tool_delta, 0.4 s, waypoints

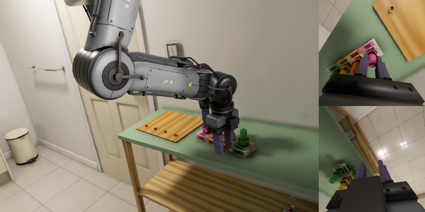R 149 416 644, 0 100 0, -83 0 -56, 38. L 142 447 925, 0 100 0, 6 0 100, 24. Base. Camera 538, -5 36 93, 99 14 0

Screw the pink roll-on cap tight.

R500500500 L500500500500500599491 B500500500
